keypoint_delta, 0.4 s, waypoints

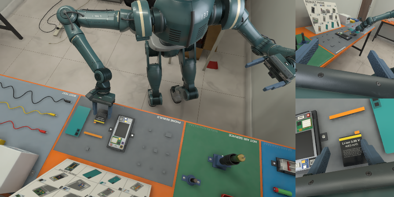R -251 751 280, -17 78 -60, -96 1 28, 68. L 428 537 356, -95 12 -30, -30 3 95, 110. Base. Camera 797, -2 90 44, 100 2 0

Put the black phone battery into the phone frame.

R487509505498499498498497496 L500500500 B500500500
